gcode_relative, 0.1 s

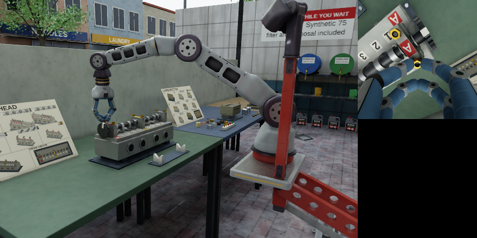R 970 280 201, 5 -4 -100, 54 84 -1, 7, tips 18 -11 146, 18 12 146, -18 6 144, -18 -5 144. Base. Camera 56 1088 441, 53 -83 -20, -84 -54 2

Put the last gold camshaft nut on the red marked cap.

G91 G1 X-2.9 Y-2.0 Z0.1 A-0.2 B-0.2 C-11.4 S0.0
